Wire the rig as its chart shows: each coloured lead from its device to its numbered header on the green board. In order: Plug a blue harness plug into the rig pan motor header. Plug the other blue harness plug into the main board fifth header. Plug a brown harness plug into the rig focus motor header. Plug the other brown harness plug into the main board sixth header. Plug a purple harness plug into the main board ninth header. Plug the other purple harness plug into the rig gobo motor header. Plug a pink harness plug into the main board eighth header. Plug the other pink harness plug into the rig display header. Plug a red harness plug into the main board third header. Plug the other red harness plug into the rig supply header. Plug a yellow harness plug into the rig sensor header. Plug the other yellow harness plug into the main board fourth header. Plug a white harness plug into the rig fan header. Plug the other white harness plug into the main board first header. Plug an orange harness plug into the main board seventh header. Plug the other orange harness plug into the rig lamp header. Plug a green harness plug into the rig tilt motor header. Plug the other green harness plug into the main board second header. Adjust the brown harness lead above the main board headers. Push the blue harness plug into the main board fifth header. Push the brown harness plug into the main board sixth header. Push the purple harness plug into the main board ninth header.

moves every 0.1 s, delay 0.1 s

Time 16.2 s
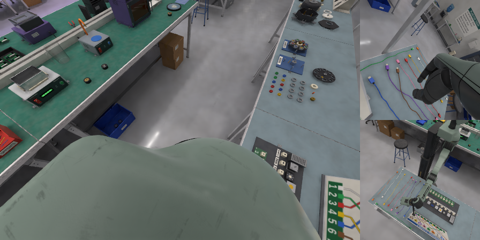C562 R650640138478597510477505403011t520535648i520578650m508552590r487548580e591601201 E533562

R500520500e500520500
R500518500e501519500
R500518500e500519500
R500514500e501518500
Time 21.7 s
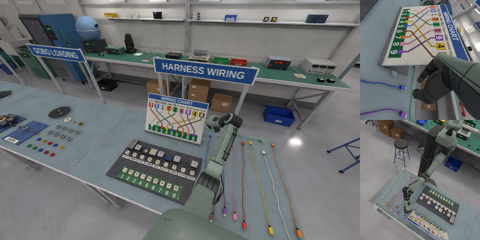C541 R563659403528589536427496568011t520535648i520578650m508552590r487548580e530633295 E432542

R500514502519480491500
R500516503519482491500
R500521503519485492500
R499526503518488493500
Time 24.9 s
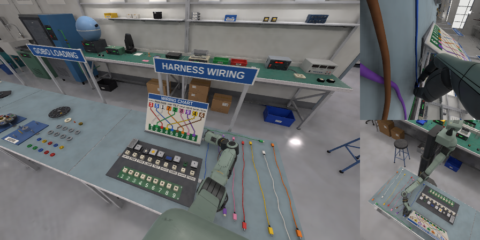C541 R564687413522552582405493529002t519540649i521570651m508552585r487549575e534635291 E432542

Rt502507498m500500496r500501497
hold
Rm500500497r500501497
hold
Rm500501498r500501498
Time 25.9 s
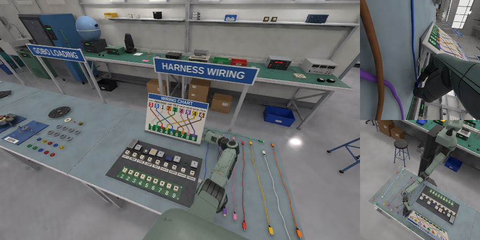C541 R564684412522552582405494529003t519539649i521570651m508553578r486551569e533636290 E432542

R500478478499501501500t501509498i501491497m500501499r500501499
R499477477497503503500t501511497i502489496m500501498
R496474482492507506500t501513496i502487495
R493473485489510508500t502515496
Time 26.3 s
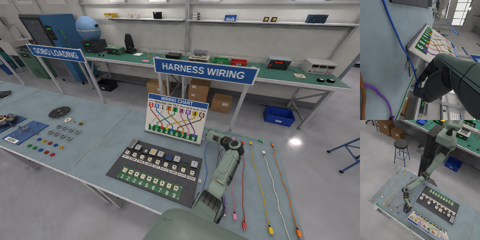C541 R564674403523557579406492534003t519539649i522569650m508554577r486551568e529644282 E432542

R491473487488513510500t502516495i502485495
R490475490488516511500
R490475491489517511500
R490478490489519512500
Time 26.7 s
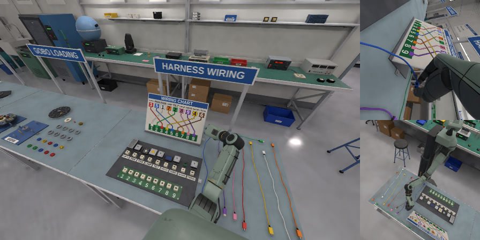C541 R560663397529573562417486555003t519540648i521570650m508554576r486552568e525647280 E432542

R489481489490521513500
R487483487491523514500
R484488484492524515500
R483494481493525515500
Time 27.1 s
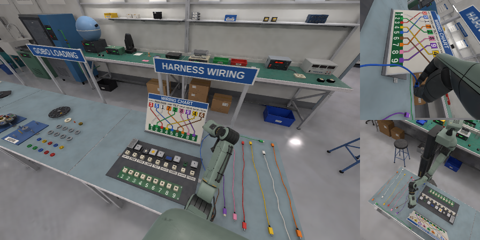C541 R555655390529587541444481580003t519540648i521570650m508554576r486552568e521649280 E432542

R481497477495527516500
R480497474496528517500
R478497471498529517500
R476498469500529517500
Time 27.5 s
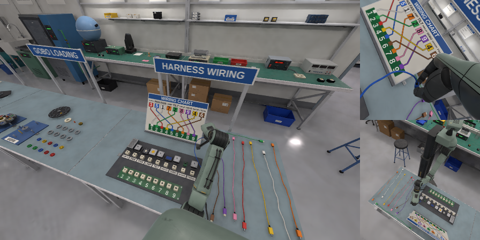C541 R545654377517596523493478597003t519540648i521570650m508554576r486552568e511655272 E432542

R479498472501525514500
R484499479501518510500
R490500487500511507500
hold
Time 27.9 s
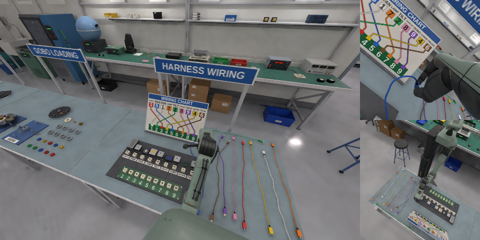C541 R538653368508597522523477594003t518540648i521570650m508554576r486552568e506659266 E432542

hold
Rt502513496i502487495r500500499
Rt502508498i501491497
Rt502506499i501493498
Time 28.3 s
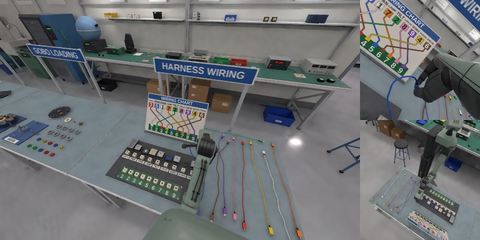C541 R537654367507597521525478594003t518540648i521569650m508554576r486552567e505660265 E432542

R500498500r500500501
R500494500e500494499
R500488500t501508498m500500501e499487498
R500482500e499481498
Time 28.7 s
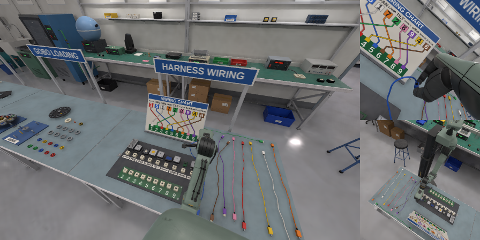C541 R537653367507597521525478594004t519539649i521570650m508554576r486552568e505660265 E432542

R500477499e500479500
R500473500e501478503
R500474500e501478503
R500478500e500479500
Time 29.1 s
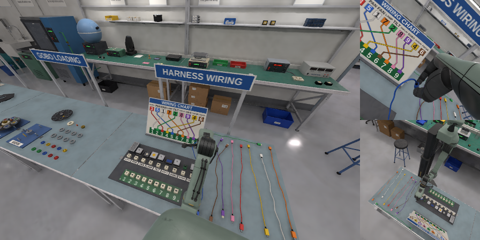C541 R537652368507597521525478594004t519539649i521570650m508554577r486552568e505660265 E432542

R500480500e499480499
R500480500e499480499
R500480500e499480499
R500479500e500480500
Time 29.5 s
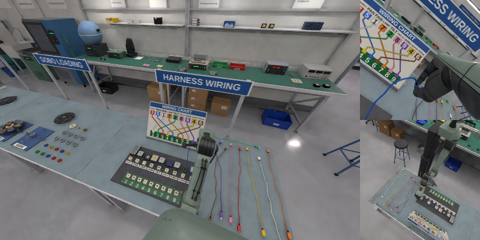C541 R537652368507597521525478594004t519539649i521570650m508554577r486552568e505660266 E432542

R500479499e500480500
R500480500e499480499
R500480500e499480499
R500479500e499480499
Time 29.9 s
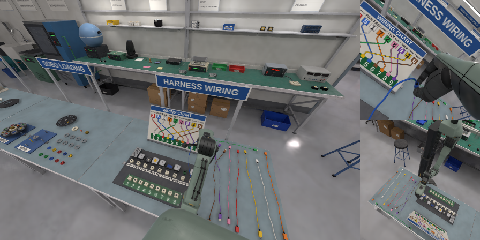C541 R537652368507597521525478594004t519539649i521570650m508554577r486552568e505660266 E432542

R500479500e499480499
R500482500e499480498
R500488500e498483496
R499494500
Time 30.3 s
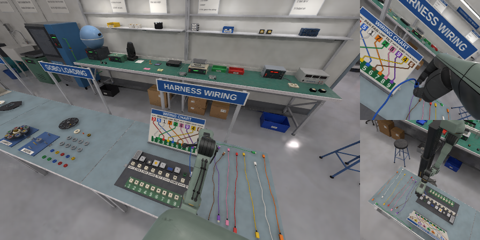C541 R537653368507597521525478594004t519539649i521570650m508554577r486552568e505660265 E432542

hold
R500499500
hold
hold
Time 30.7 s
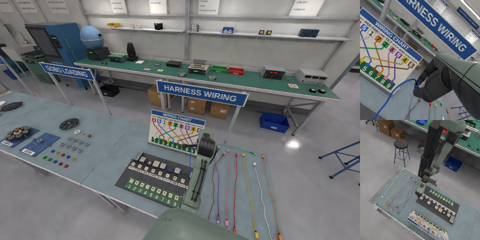C541 R537654368507598521525478594004t519539649i521570650m508554577r486552568e505660265 E432542

hold
hold
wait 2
B503500500
B511500500
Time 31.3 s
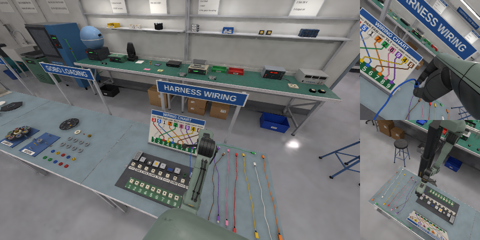C541 R537654368507597521525478594004t519539649i521570650m508554577r486552568e505660265 E432542

B520500500
B528500500
B536500500
B543500500
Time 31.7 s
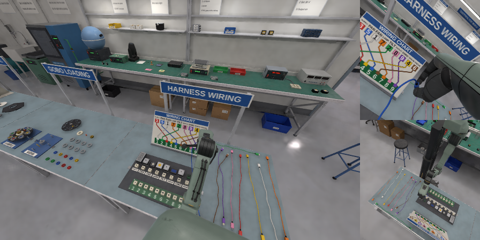C541 R537654368507597521525478594004t519539649i521570650m508554577r486552568e506660264 E432542

B549500500
B553500500
B557500500
B560500500
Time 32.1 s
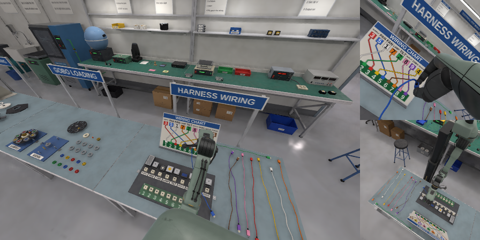C541 R537654368507597521525478594004t519539649i521570650m508554577r486552568e507660264 E432542

B561500500
B560500500
B558500500
B555500499
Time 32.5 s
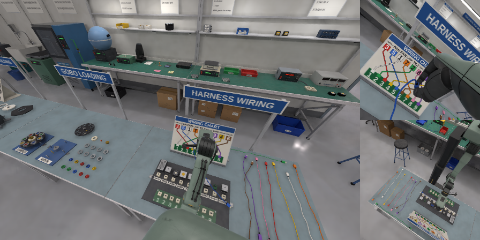C541 R537654368507598521525478594004t519539649i521570650m508554577r486552568e508660263 E432542

B551500499
B545500500
B539500500
B531500500
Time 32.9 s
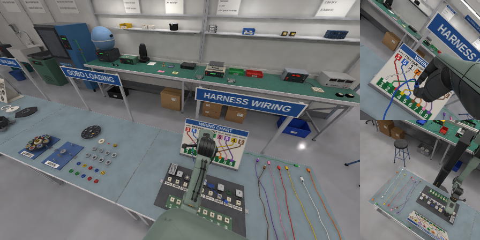C541 R537654367507598521525478594004t519539649i521570650m508554577r486552568e508660264 E432542

B523500500
B514500500
B506500500
hold
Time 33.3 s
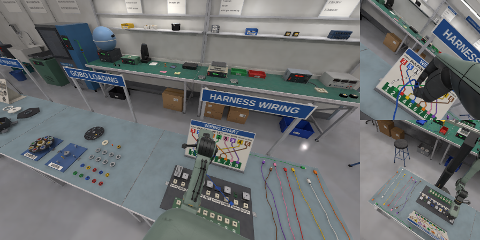C541 R537654367507598521525478594004t519539649i521570650m508554577r486552568e506660264 E432542

hold
hold
hold
hold
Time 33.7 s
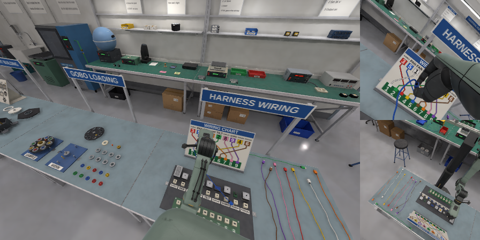C541 R537654368507597521525478594004t519539649i521570650m508554577r486552568e505660265 E432542

hold
hold
hold
hold
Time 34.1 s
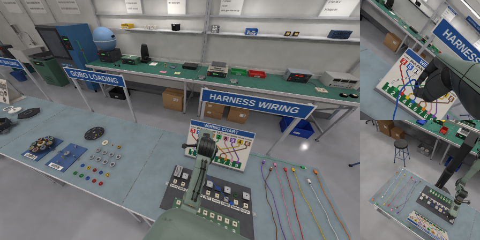C541 R537654368507597521525478594004t519539649i521570650m508554577r486552568e505660265 E432542

hold
R497505496499506504500
R495510491499513508500
R492516486498521512500
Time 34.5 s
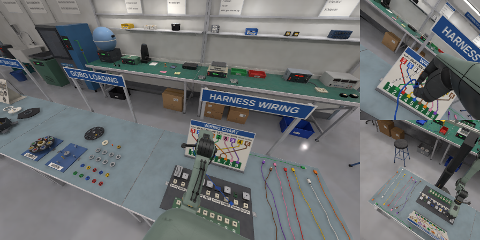C541 R536655366504598520532480592004t519539649i521570650m508554577r486552568e504660264 E432542

R489521482498526515500t502508498
R487524481499530515500
R487525479499531514500t502510497i501491497m500500499
R486525478500531512500t503512497i502489497
